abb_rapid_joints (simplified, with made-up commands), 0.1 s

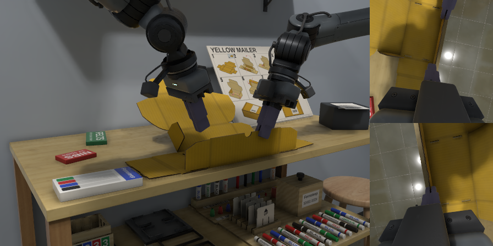R joints 18 38 -65 112 -54 -42 35, 253 -50 63, 2 38 -93, 100 0 2, 2. L joints 44 56 -95 122 -36 -29 42, 263 119 100, 6 -42 -90, -100 -3 -5, 0. Torso joints 550. Base. Camera -326 535 254, 83 -52 -21, -54 -84 0
T_ROB_R: MoveAbsJ [17.8,38.3,-65.0,112.2,-54.1,-42.4,34.9], v10, fine, tool0;
T_ROB_R: g_MoveTo 2.4;
T_ROB_L: MoveAbsJ [44.2,55.9,-94.9,122.5,-36.5,-29.4,41.8], v10, fine, tool0;
T_ROB_L: g_MoveTo 0.0;
Set_torso [549.5];
Set_base [0.0,0.0,0.0];

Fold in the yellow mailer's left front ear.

T_ROB_R: MoveAbsJ [17.9,38.1,-65.0,111.9,-54.5,-42.4,35.1], v20, fine, tool0;
T_ROB_R: g_MoveTo 0.0;
T_ROB_L: MoveAbsJ [40.6,60.0,-96.5,123.6,-33.2,-27.9,37.0], v300, fine, tool0;
Set_base [0.0,-0.1,0.0];
